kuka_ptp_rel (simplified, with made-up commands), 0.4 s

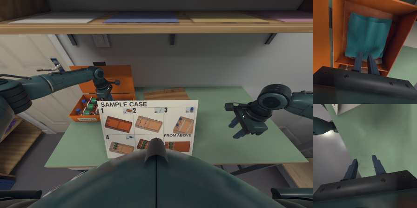R joints 84 84 -97 127 82 -80 -41, 329 -345 154, 0 0 -100, 100 -9 0, 42. L joints 82 38 -102 62 95 -72 -66, 571 294 85, -1 -5 -100, -100 0 1, 16. Torso joints 470. Base. Head 0 48. Camera 109 0 576, 67 0 -74, 0 -100 0

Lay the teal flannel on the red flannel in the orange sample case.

R: PTP_REL {A1 0.00, A2 -0.01, A3 0.00, A4 -0.08, A5 0.03, A6 0.01, A7 -0.07}
L: PTP_REL {A1 -2.66, A2 -0.94, A3 0.31, A4 -2.40, A5 -0.58, A6 1.95, A7 -1.27}
